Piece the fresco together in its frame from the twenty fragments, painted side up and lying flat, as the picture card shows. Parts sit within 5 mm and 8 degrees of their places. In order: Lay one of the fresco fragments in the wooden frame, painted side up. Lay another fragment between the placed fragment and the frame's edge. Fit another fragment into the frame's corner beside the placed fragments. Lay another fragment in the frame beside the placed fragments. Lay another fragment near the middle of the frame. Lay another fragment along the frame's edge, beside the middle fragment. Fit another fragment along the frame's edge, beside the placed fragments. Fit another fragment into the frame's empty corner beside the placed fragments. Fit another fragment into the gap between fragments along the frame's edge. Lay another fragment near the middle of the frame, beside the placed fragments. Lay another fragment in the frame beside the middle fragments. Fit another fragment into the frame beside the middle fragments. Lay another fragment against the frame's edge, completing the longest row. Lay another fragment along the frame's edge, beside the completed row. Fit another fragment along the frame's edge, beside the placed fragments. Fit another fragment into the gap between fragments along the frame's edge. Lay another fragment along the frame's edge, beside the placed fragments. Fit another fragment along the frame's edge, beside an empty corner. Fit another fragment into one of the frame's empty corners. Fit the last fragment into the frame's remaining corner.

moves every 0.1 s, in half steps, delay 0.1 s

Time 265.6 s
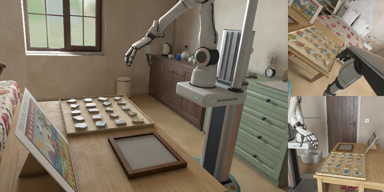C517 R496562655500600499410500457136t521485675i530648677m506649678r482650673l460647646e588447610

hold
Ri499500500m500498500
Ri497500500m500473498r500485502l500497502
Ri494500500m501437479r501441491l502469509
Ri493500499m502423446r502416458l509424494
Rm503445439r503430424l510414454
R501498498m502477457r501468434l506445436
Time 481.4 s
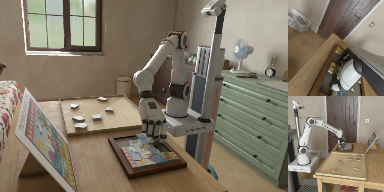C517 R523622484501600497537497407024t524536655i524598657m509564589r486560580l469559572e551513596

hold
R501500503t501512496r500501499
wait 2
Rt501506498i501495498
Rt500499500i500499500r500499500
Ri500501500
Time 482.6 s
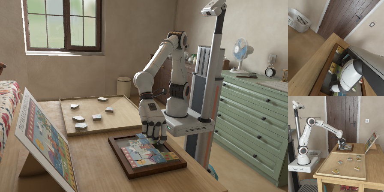C517 R523623484501600497537497407028t524533655i524601657m509563590r486559581l468559573e551513596

R499494502t499500500m500498510r500499509l501498507
R499486502m500500507r500499507
R496478505m500500504r500499506l500500505
R489472509500504500500m500501503r500500503
R466474521500512500500r500500502
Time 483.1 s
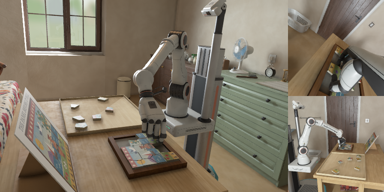C517 R522620484501600497536497407028t523532655i523601657m509561604r486557592l469556582e551512597

R436484537500520500500l501500502
R411496550500528500500
R399498556500532500500
R391498560502534501500
R390500562502534501500
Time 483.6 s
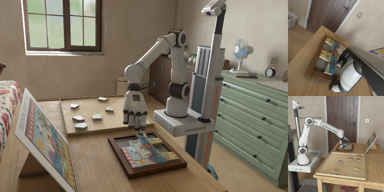C517 R501617496501600496514496401028t523532655i523601657m509562605r486557594l470556585e550511603

R390500562501536503500
R390498562501536503500
R390498562501536503500
R390498562501534503500
R389498562501534503500
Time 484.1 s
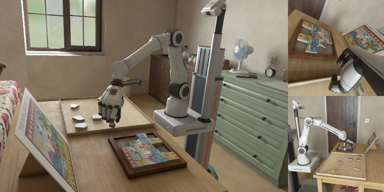C517 R467617513501600497477497403028t523532655i523601657m509562605r486557594l470556585e545511607

R389498562501536503500
R391498560501536503500
R391500560501536503500
R392504558501534503500
R399510556501532503500
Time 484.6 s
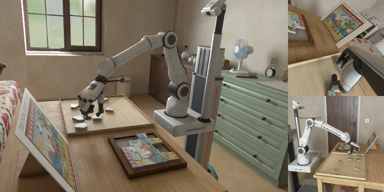C517 R440618528501600497449497414028t523532655i523601657m509562605r486557594l470556585e537513608

R416514549501528504500
R434514538501522504500
R457510524503514505500
R477504512501508504500
R492500504
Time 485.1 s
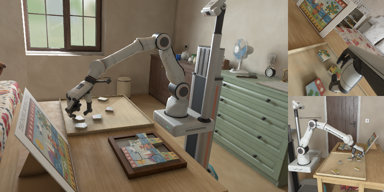C517 R421621538499600497432497426028t523532655i523601657m509562605r486557594l470556585e528518607

R499500502
R502500501502500501500
hold
hold
hold
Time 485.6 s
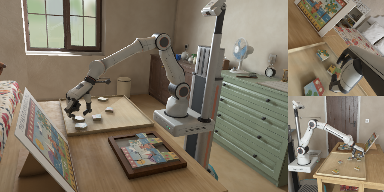C517 R420621538498600498432497427028t523532655i523601657m509562605r486557594l470556585e528518607

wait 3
R499502502
R499504502
R501510504
R501512503
R501512503
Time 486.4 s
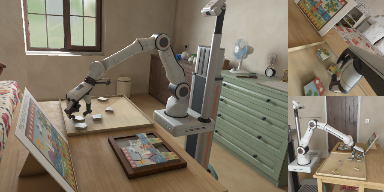C517 R420624539499600498432497427028t523532655i523601657m509562605r486557594l470556585e527518607

R500506500
hold
R502498501
hold
hold
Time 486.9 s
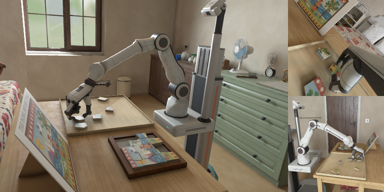C517 R420625538499600498432497427028t523532655i523601657m509562605r486557594l470556585e527518607

R499500502t501505500i500497500
Rt501507500i500495500
Ri501496500
R502498501i501494500
Rt501502500i501495500
Rt500502500i500495500
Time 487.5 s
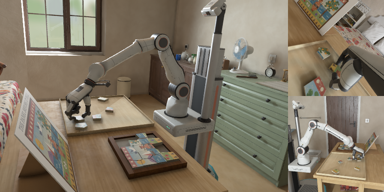C517 R420625539498600498432497427019t524539655i524596657m509562605r486557594l470556585e527518607

Rt500499499i500498499
Rt500503497i501494497m500500497r500500497l500500497
R501496503t501508496i502491495m500499495r500500496l501500496
R501492503t501510497i502491496r500500496
R501484503t501512496i502489496m500500495r500500496l501501496
R502478501m500500495r500500496
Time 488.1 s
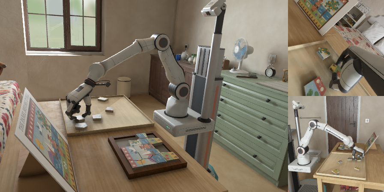C517 R420624539499600498432497427018t524538655i525593656m509561600r486557590l470556581e527518607

R500472500r500500496l501501497
R502472501m500500496r500501496l500501497
R501478503m500500496r500501496l500501497
R499484502
R499490502m500501496r499501497l500501497
